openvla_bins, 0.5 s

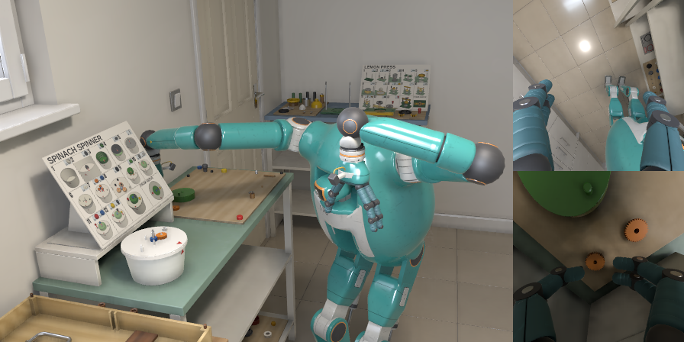R -372 107 1973, 5 94 35, 54 27 -80, 36, tips 0 -27 129, 12 26 131, -12 26 131. L 234 110 1289, 5 94 33, -66 -21 72, 126, tips 0 75 145, 12 -74 147, -12 -74 147. Base. Camera 775, -5 -94 -33

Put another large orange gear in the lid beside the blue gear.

123 131 131 127 127 127 73 128 128 128 128 128 128 128 128 128 128 128 128 128 128 128 255 128 128 128 128 128 128 128 128 128 128 128 128
